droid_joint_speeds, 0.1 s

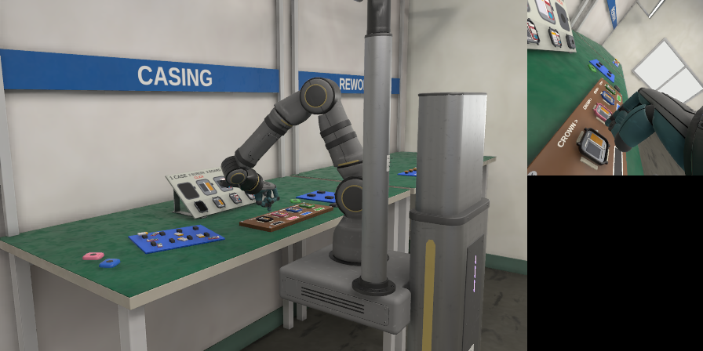R joints -16 15 1 120 -54 79 143, 398 -61 47, 5 -34 -94, -10 -94 34, 0, tips 18 37 68, 15 37 104, 5 37 63. Torso joints 417. Base. Camera -472 998 364, 64 -76 -15, -77 -64 -2

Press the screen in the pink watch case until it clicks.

[0.14, 0.08, -0.14, 0.09, -0.19, -0.28, 0.03, 1.00, 0.000, 0.000, 0.000, 0.000, 0.000, 0.000, 0.000, 0.000, 0.000, 0.000, 0.000, 0.000, 0.00]
